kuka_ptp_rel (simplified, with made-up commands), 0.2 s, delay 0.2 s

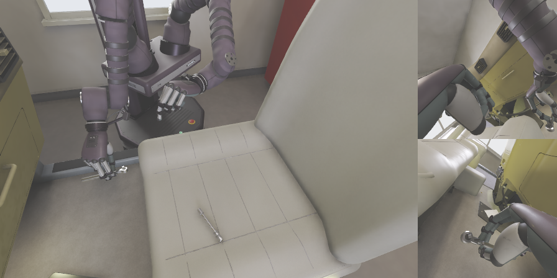R joints 0 31 -55 134 -9 -35 26, 354 -597 197, 16 -7 -99, 55 -82 15, 6, tips 13 30 139, 24 49 140, 10 53 141, -9 36 58, -23 36 52. L joints -35 65 5 69 93 52 -131, 461 -434 385, -8 -80 -60, 11 59 -80, 0, tips 22 -47 90, 16 -43 140, 6 -35 80, -9 -32 71, -22 -32 63. Torso joints 283. Camera 827 -776 820, -33 59 -74, 85 53 4

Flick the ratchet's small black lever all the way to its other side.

R: PTP_REL {A1 5.97, A2 6.05, A3 3.15, A4 -5.00, A5 -4.98, A6 -1.51, A7 -0.52}
R: GRIP(0.0)
